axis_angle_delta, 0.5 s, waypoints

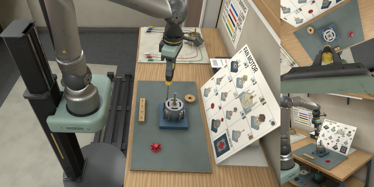R 414 -21 257, 1 -1 -100, -34 -94 1, 31. Base. Camera 342 -717 802, -5 72 -69, 100 5 -2

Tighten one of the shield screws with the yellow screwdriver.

position: -0.3 -0.1 -0.2; rotation: 0.02 0.01 -1.00 38.1; gripper: 2.2
base: 0.0 0.0 0.0
